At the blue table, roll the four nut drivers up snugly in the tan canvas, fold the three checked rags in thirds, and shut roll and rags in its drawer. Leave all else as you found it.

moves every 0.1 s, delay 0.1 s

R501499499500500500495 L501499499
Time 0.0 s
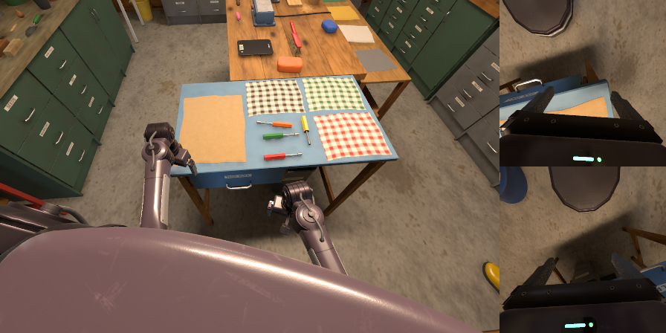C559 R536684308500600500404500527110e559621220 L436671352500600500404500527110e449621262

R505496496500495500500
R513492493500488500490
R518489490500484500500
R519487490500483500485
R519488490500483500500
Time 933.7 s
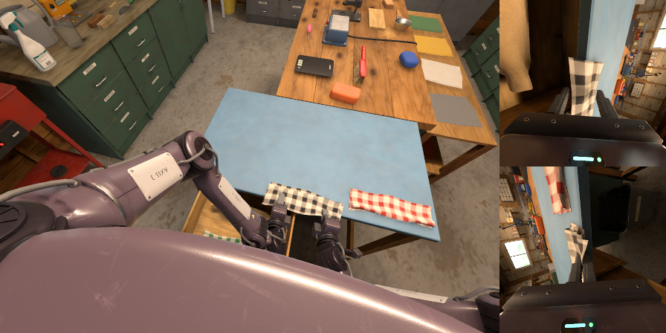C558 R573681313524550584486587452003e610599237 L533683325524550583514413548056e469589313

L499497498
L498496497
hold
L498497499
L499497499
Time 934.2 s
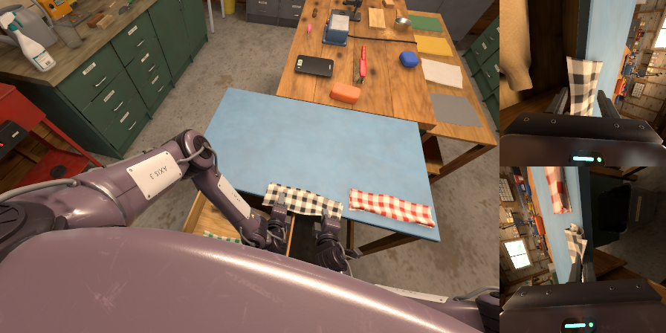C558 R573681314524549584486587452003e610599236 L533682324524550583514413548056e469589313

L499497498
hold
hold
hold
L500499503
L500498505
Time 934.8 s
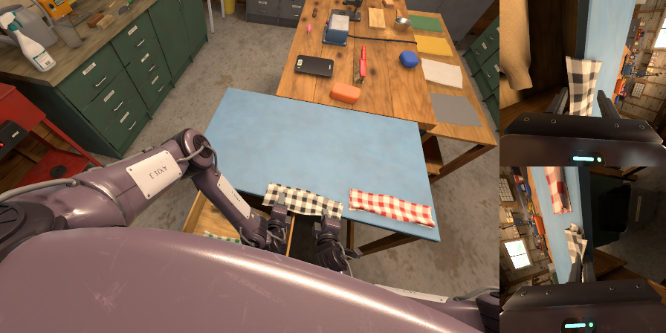C558 R573681313524550584486587452003e610598236 L533681324524550583514414548056e469588313

L500498506
L501498505
L500498503
hold
hold
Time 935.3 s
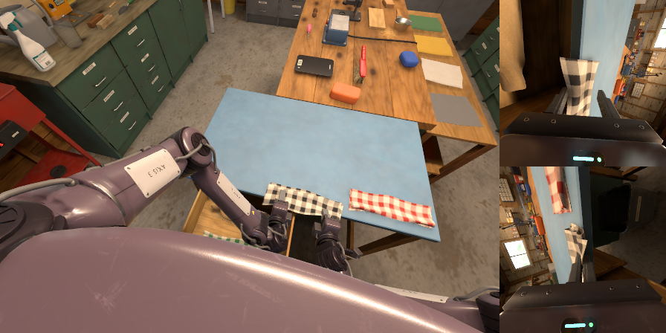C558 R573681313524550584486587452003e610598236 L533681327524550583514413548056e468588314

L499500499500500500492
hold
hold
L499499499
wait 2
L499499499501500500492
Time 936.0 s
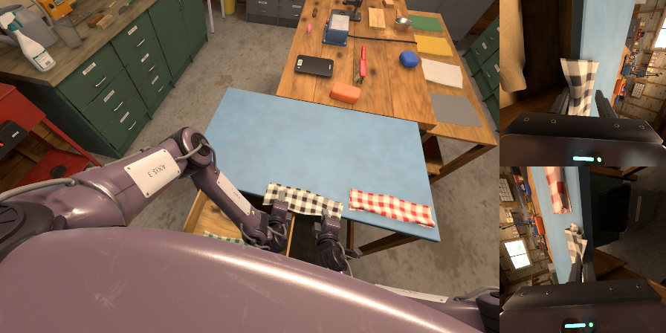C558 R573681313524550583486587452003e610598236 L533681327524550583514414548048e468588314

hold
L498500498500500500492
L498500498
L498500498500500500492
L498500498
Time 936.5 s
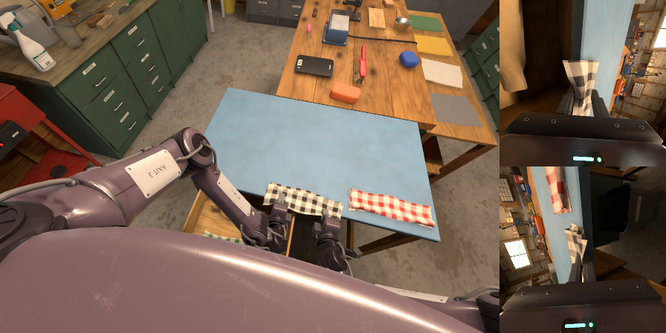C558 R573681313524550583486587452003e610598236 L533681326524550583514413548032e468588314

L499500497500500500491
L499500497
L499499498500500500492
L498499498500500500492
L498499498500500500495
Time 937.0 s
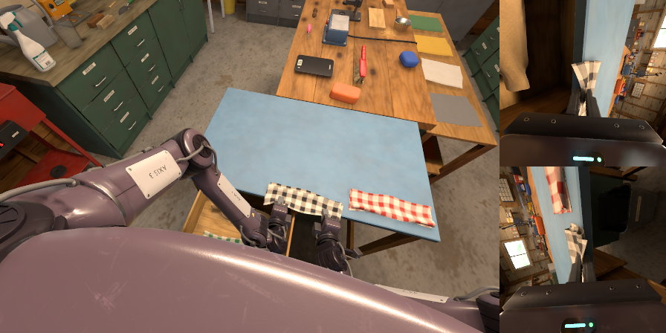C558 R573681313524550583486587452003e610598236 L533681325524550583514413548010e469588314

L498499498500500500495
L499499498500500500495
L499500498
L499500498
hold
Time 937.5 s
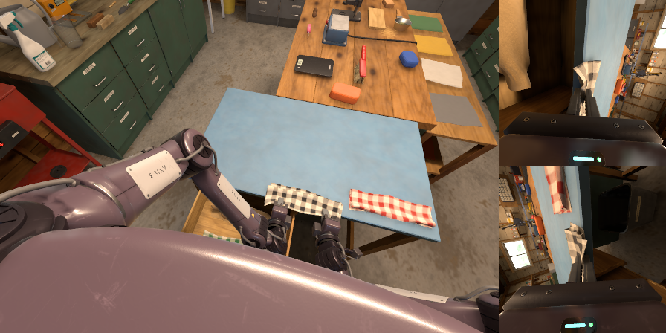C558 R573681313524550583486587452003e610598236 L533681324524550583514413548009e469588313

hold
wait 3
R499496498498500500500 L498495499498500500500
R499492497496500501500 L498491498496499500500
R498490497496500501500 L498490498496499501500
R498489497496500501500 L498490498496500501500
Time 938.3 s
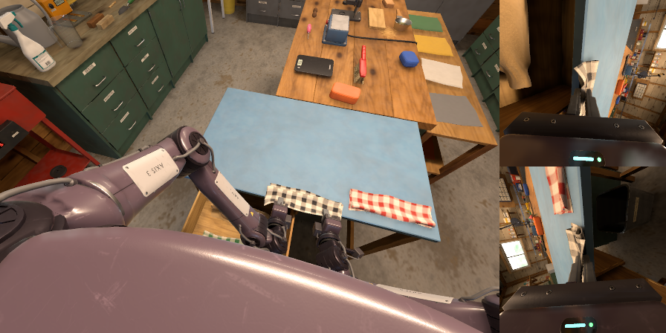C559 R573680313523552582486585450003e612597236 L532679324523553582514415551009e466587315

R498489497495500501500 L498489498496500500500
R497490496496500501500 L497490497496500500500
R496490496496500502500 L496490496496500501500
R495489495495500502500 L496489496496500502500
R494488495495500501500 L494489495495500502500
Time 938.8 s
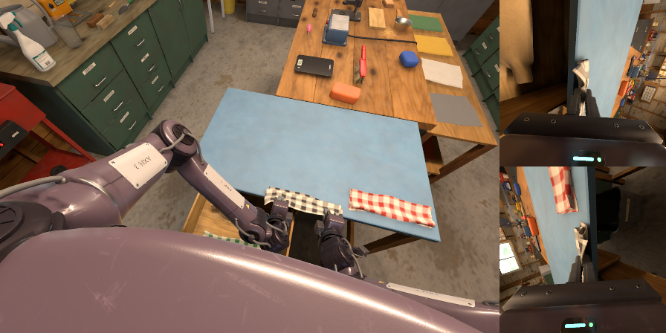C559 R572674311522560577484580443003e617592234 L532674323522560577516420557009e459586317

R493488494495500501500 L493489494495500501500
R493489494495500501500 L493489494495500501500
R493489494495500501500 L493489494495500501500
R493489494495500501500 L493490494496500501500
R494490495496500501500 L494490495496500501500
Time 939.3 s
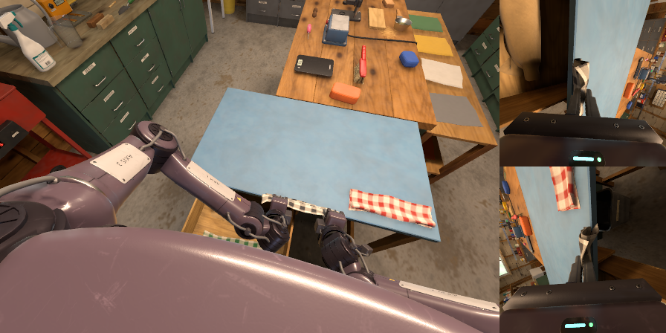C559 R569668308520568571482574435003e620587232 L529668320520568571518426565009e447587317

R495494496497500501500 L496494497
hold
R499499499 L499499499500500500500
hold
hold
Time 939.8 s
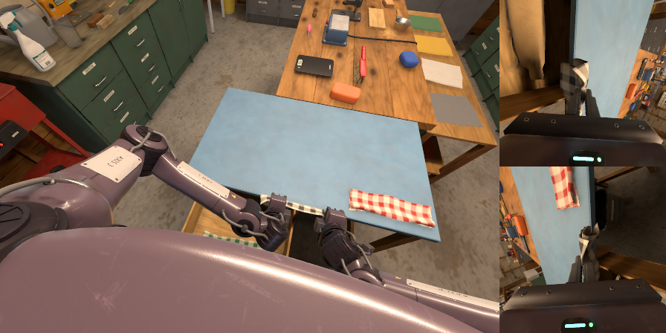C559 R567666307519571568481570431003e621586231 L527665319520570568519429568009e443588316

hold
hold
hold
hold
hold
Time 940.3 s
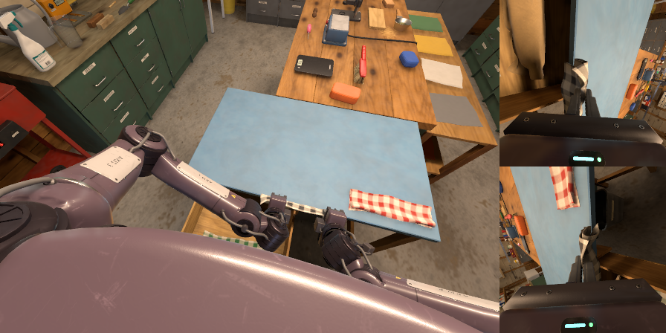C559 R567666307519571568481570432003e621586231 L527665319519570568519429568009e443588316

hold
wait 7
R490498496499500500500 L490499496498500500500
R481498492498500501500e494507510 L481498492497500501500
R478498491497500501500 L477498492497500501500
R478498493496500500500 L478499493497500501500
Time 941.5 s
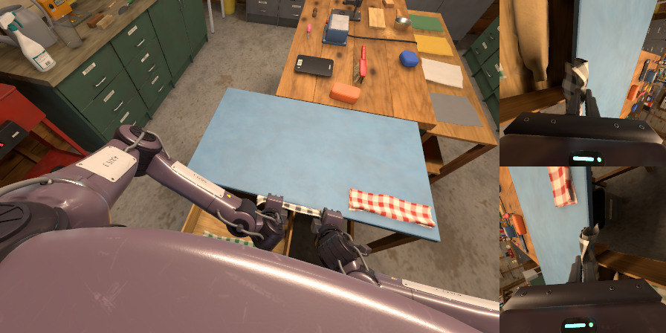C559 R563665306519572566480569430003e620587233 L523665317519572566519431570009e438587316

R477499494497500500500 L478500494497500501500
R476500495497501501500 L476500495497500501500
R474500497497501501500 L475501497
R472501498498500500500 L473502499498500500500
R472503499498500500500 L472503500497500501500
